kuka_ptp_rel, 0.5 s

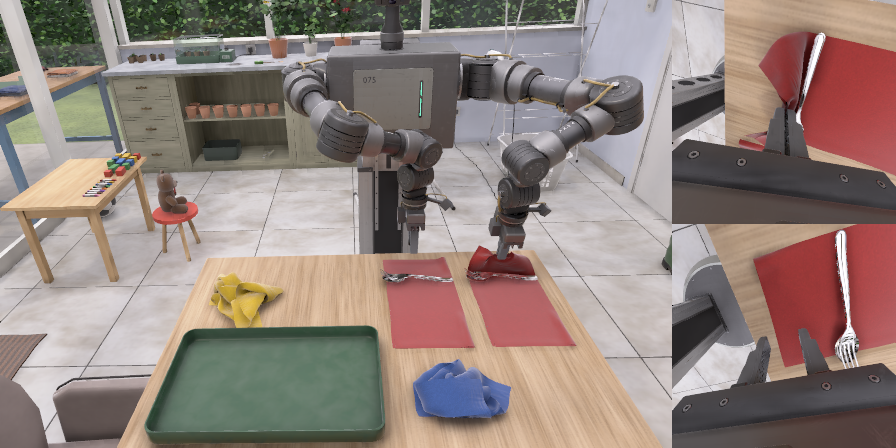R joints 85 -16 -112 110 -73 -13 125, 305 55 58, 4 0 -100, 100 2 4, 37. L joints 93 39 -119 118 -67 3 77, 379 277 77, -24 -1 -97, 97 2 -24, 2. Torso joints 733. Base. Camera 1459 -66 756, -88 -7 -48, -6 100 -4

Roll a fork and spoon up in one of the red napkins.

R: PTP_REL {A1 0.00, A2 0.00, A3 0.00, A4 0.04, A5 -0.01, A6 -0.02, A7 0.05}
L: PTP_REL {A1 -1.66, A2 -5.97, A3 -1.17, A4 -17.17, A5 -2.90, A6 14.16, A7 -11.11}
L: GRIP(3.6)
